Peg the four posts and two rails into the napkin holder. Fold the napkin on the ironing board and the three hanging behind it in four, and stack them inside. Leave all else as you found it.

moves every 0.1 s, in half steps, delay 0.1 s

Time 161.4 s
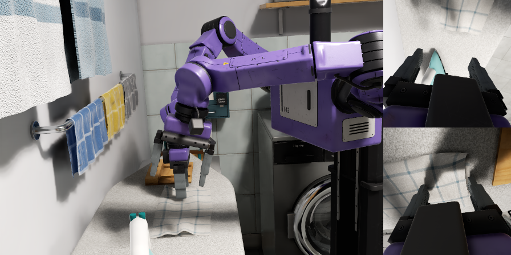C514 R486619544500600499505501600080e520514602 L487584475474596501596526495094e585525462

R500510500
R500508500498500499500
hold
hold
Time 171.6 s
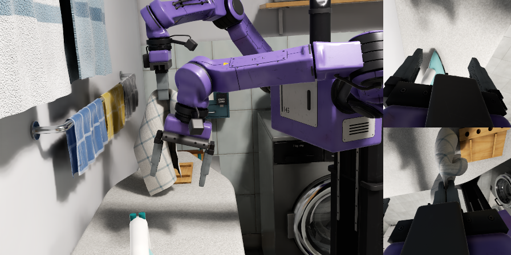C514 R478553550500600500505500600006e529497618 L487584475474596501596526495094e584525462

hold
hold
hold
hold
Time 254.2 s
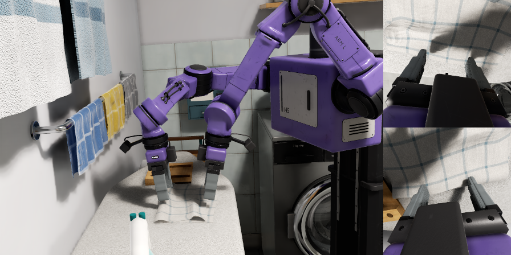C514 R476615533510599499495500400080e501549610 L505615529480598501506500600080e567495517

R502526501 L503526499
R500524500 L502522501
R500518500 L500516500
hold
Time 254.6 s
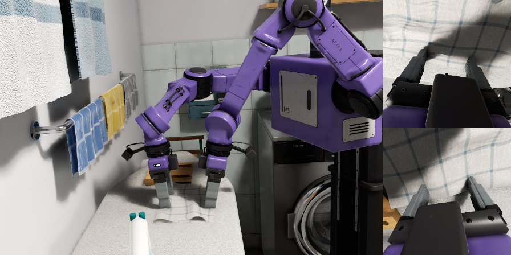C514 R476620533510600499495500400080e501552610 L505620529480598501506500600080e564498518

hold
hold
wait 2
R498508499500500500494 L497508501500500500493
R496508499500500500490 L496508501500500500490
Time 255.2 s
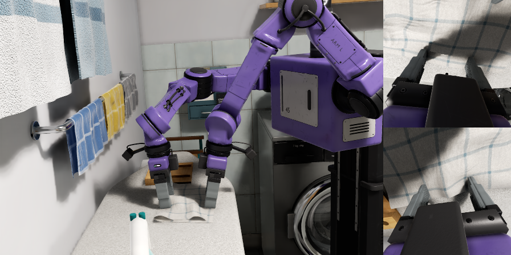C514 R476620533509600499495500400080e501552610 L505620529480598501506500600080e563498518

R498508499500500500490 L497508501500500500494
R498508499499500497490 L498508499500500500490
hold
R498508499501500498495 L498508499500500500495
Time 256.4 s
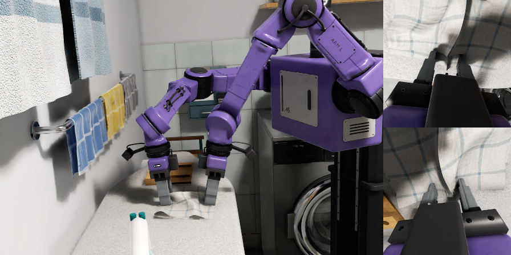C514 R476620533509600500494500400044e501552610 L505620529479598501506500600044e563498519

R499508497499500497493 L498508499501500498493
R498508499499500497490 L498508499501500498490
R498508499500500500493 L498508499500500500494
R501508498500498500490 L501508498500500500490
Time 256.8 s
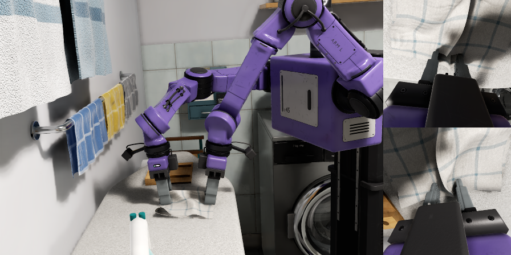C514 R476620533510600500494500400032e501552610 L505620529480598501506500600032e563498518

R499508497 L498508499
R499508497498500499492 L498508499500500500493
hold
R501508498 L501508498
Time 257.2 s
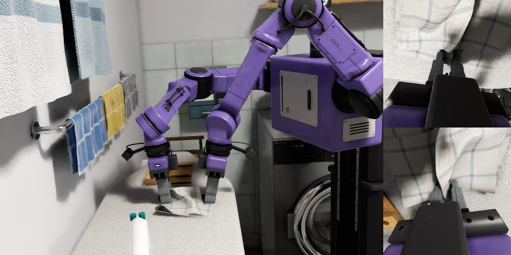C514 R476620533509600500495500400020e501552610 L505620529479598501506500600018e563498519

hold
hold
R501508498501500498500
R501508498501500498492 L501508498501500498493
hold
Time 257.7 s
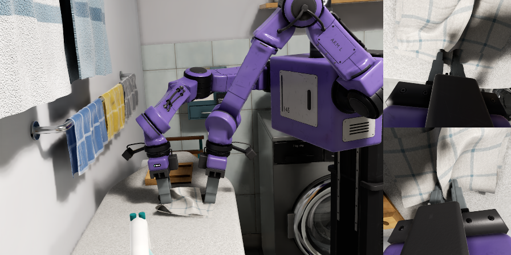C514 R476620533509600499495500400019e501552610 L505620529479598501506500600018e563498519

hold
hold
R501508498500500500493 L501508498500500500494
R501508498500500500493 L501508498500500500494
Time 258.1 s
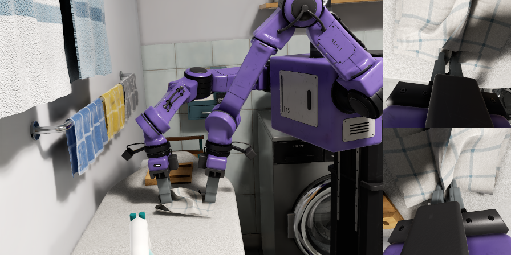C514 R476620533509600499495500400014e501552610 L505620529479598501505500600012e563498518

hold
hold
hold
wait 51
R498498499 L500498500
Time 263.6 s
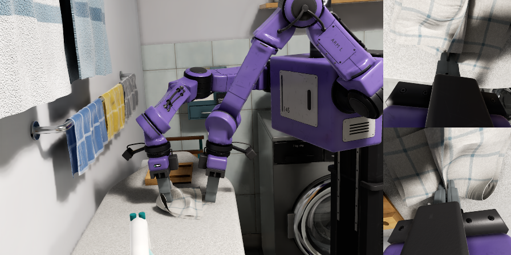C514 R476620533509600499495500400007e501552610 L505620529479598501505500600003e563498519

R498486499 L500486500
R498476499 L500476500500500500495
R500470500 L502470501
R499460502 L504462501
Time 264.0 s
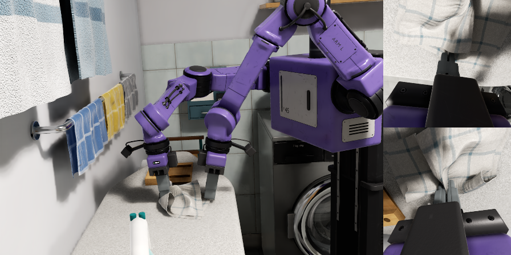C514 R476617533510600499495500400006e501550610 L505617529479598501505500600002e565497518

R499452502 L503454503
R499448502e501474504 L501448503
R499446502e501478504 L501446503
R499446502 L503446503
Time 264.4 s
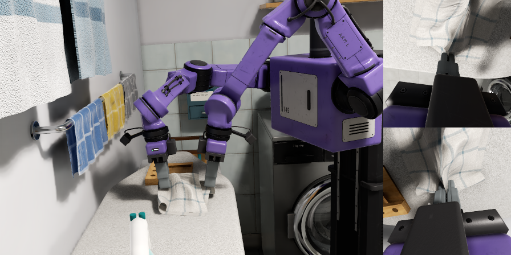C514 R476608533510600499495500400006e501546611 L505608530479598501505500600002e571493517

R499444502 L503446503
R499446502 L503446503
R499446502 L501446504
R497446501 L501446504e533486484
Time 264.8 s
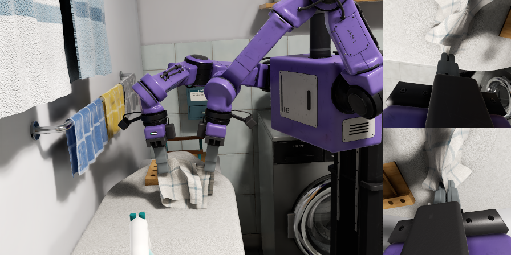C514 R476597533509600499495500400006e502541612 L505597530479598501505500600002e578489515

R497446501 L501446504e531488485
R499446502 L501446503
R500450500 L501450503
R500466500 L501466503
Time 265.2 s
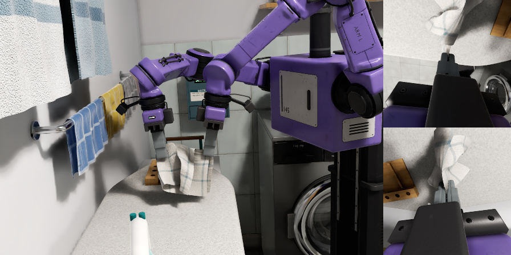C514 R475587534510600499495500400006e503536611 L505587531479598501505500600002e584487513

R500486500
hold
hold
hold
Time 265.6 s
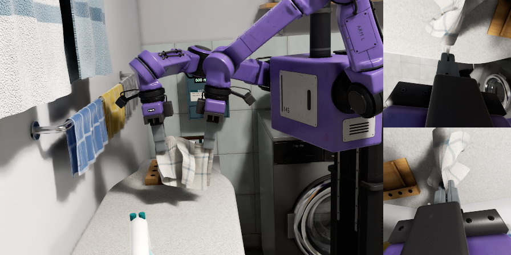C514 R475584534509600499495500400006e504534611 L506584531479598501505500600002e586486513

hold
hold
hold
hold
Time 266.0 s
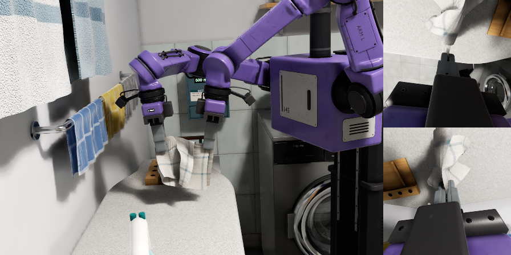C514 R475584534510600499495500400006e504534611 L506584531479598501505500600002e586486513

hold
hold
hold
hold
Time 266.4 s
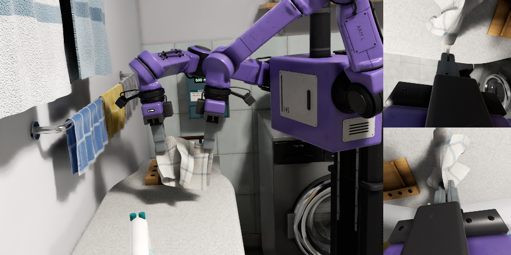C514 R475584534510600499495500400006e504534611 L505584531479598501505500600002e586486513

hold
hold
hold
hold
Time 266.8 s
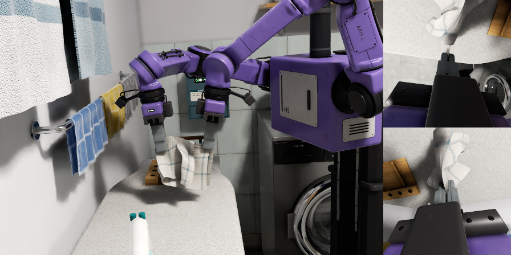C514 R475584534510600499495500400006e504534611 L505584531479598501505500600002e586486513

hold
hold
hold
hold
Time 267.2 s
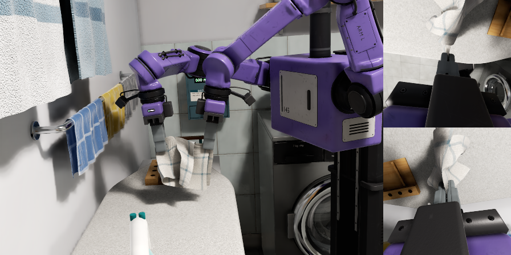C514 R475584534510600499495500400006e504534611 L505584531479598501505500600002e586486513

hold
hold
R499492508500506500500 L501494504500506500500
R499484516500512500500 L499484510500512500500
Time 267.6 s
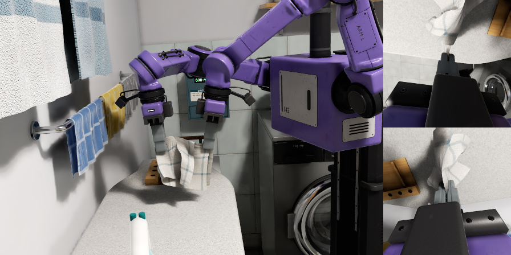C514 R475584534510600499495500400006e504534611 L506584531479598501506500600002e586486513

R498472529500516500500 L498472518500518500500
R501466540500518500500e491478545 L498466525500520500500
R501464553500522500500 L498464531500522500500
R502468560500526500500 L498468535500524500500
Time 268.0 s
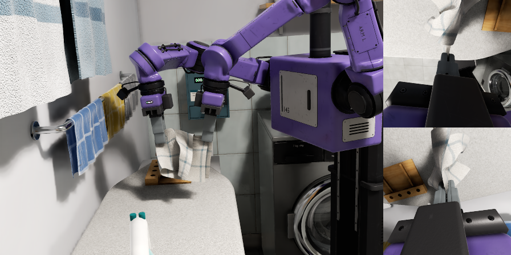C514 R475578539509600498484500401006e503531616 L505578534479598504517500599002e587486511

R504478569500528500500 L498478537500528500500
R507484572501530498500 L497486539500530500500
R507490579501534498500 L496490543500534500500
R509492584501538498500 L494492547500536500500
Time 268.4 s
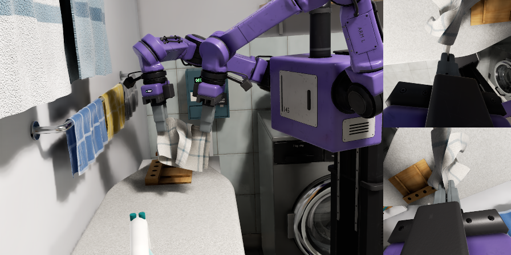C514 R476574551509600496467499406006e501526630 L505574541480598507534500594002e587487509

R511494584500538500500e506484591 L492494548500538500500
R512496582502538501500e510490586 L492496546500538500500
R512500570503532499500e512492570 L493498538500532500500
R509502554503526499500 L496502530500526500500
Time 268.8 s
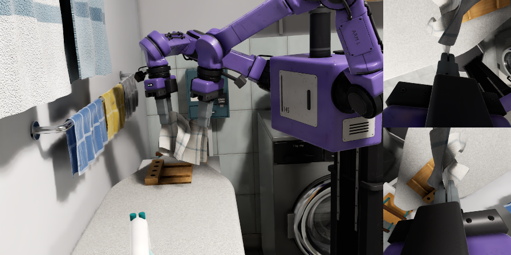C514 R477573565507600494448499415006e502523647 L503573549482598511553500585002e583488508

R507502530 L499502516
R502502511500506500500
R501502503 L500502500
hold
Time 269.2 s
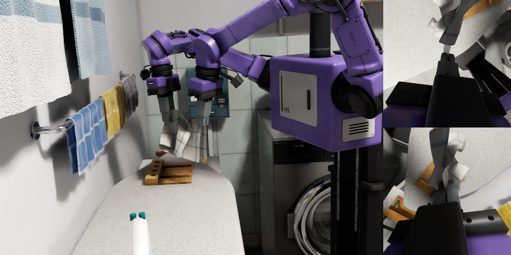C514 R479572572507600494438499421006e504522654 L503572553484598513562500578002e580489508

hold
L500502500500502500500
hold
hold
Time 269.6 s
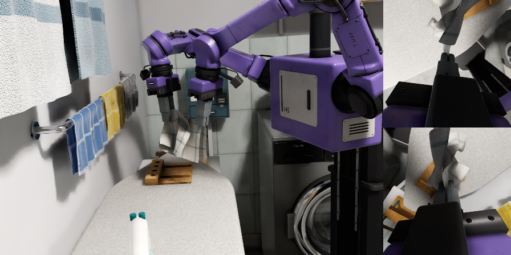C514 R479572572507600494438500421006e504522654 L503573553484598513562500578002e580489508

hold
hold
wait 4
B500500498
B500500491
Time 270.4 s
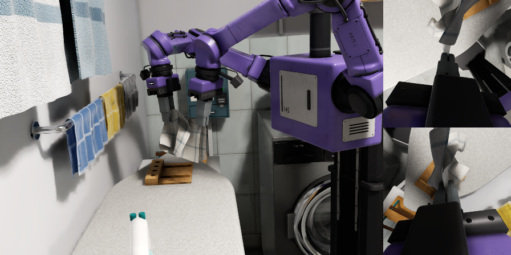C514 R479572572507600494438500421006e504522654 L503573553484598513563500578002e580490508

B500500481
B500500469
R501502504 B500500460
R501502504500502500500 L501502504 B500500451
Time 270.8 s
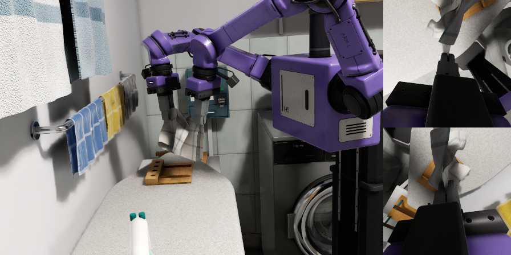C514 R478572580507600493433500425006e507522659 L501573559485598514567500574002e576490509

R501502504 B500500443
B500500435
B500500429
B500500425
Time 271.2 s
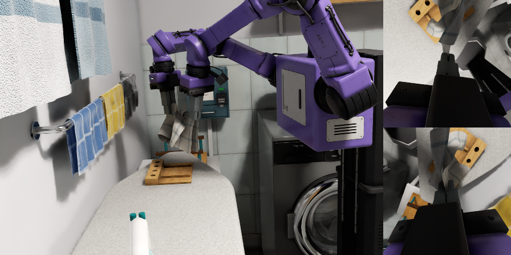C514 R479573602506600492421500439006e520522674 L497573578487598516579500561002e564490515

B500500421
B500500418
L502502501 B500500417
R501502503 B500500417
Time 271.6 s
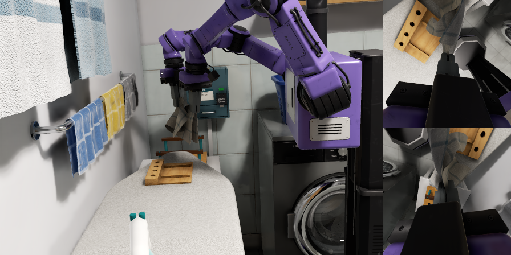C514 R486573632504600491409500459006e542522691 L498573604492598519591500541002e548490526

B500500419
B500500421
R501502498 B500500425
B500500431
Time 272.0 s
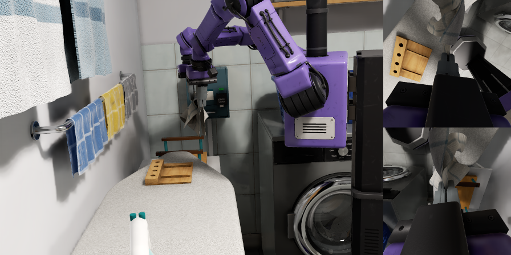C514 R497573656502600491402500479006e569522703 L504573626496598520598500521002e535490542

B500500438
B500500445
L499502497 B500500453
R499502497 B500500463
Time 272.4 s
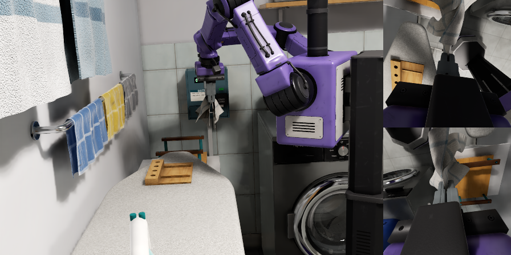C514 R512573675500600490400500497006e591522708 L513573644499598521600500502002e528490556

B500500473
B500500483
R497502497 L497500497
hold
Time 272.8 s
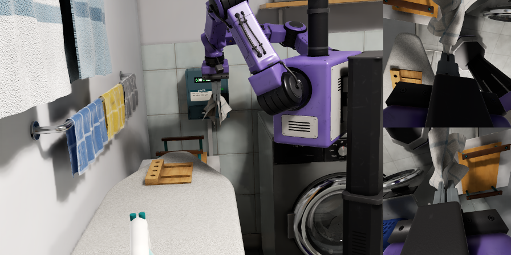C514 R520573682499600490400500506006e602522709 L518573652501598520600500494002e526490562

hold
hold
hold
hold
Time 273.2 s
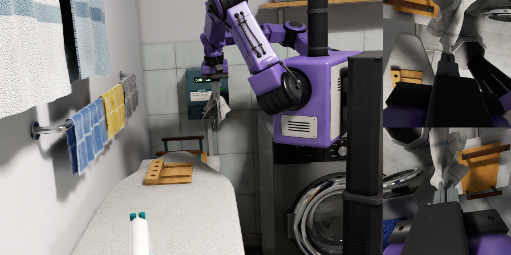C514 R520573682499600491400500506006e601522708 L518572652501598521600500494002e525490562

hold
hold
hold
hold
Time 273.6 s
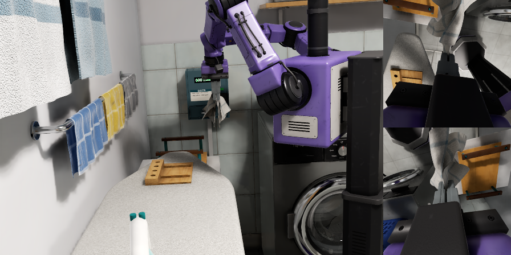C514 R520573682499600491400500506006e601522708 L518572652501598521600500494002e525490562

R499502502 L499502502
R491504514499500502500 L491504514499500502500
R482506528498498506500 L482508528500498506500
R469512546499498508500 L470514545499498508500
